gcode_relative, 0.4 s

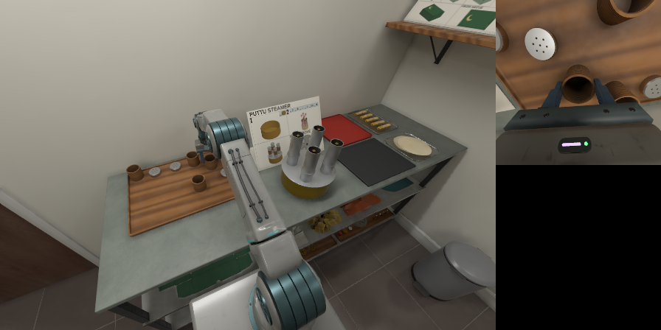R 738 9 875, 1 0 -100, 13 99 0, 59. Base. Head -23 44. Camera -1 118 1544, 66 -28 -70, -39 -92 0

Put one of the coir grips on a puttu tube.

G91 G1 X-10.1 Y-14.1 Z47.6 A0.0 B0.0 C0.0 S48.9
